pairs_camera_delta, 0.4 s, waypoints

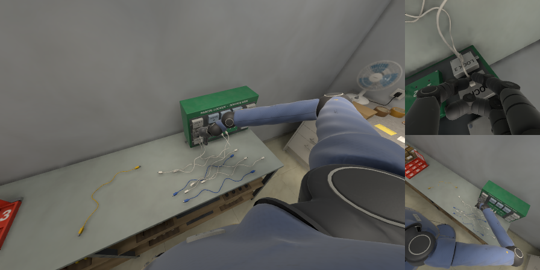R -21 -2 1005, -38 11 92, -91 -23 -34, 0, tips 0 -18 171, 15 7 174, -15 -25 119. Base. Head -24 47. Camera 926, 0 -68 -73

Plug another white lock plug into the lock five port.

position x=-4 y=-6 z=+7 rotation rx=-0.1 ry=-0.4 rz=-0.4 thumb thumb_x=+0 thumb_y=+14 thumb_z=-5 index index_x=+0 index_y=-22 index_z=-13 middle middle_x=+0 middle_y=+0 middle_z=+0 | base forward=+0 left=+0 turn_left=+0.0
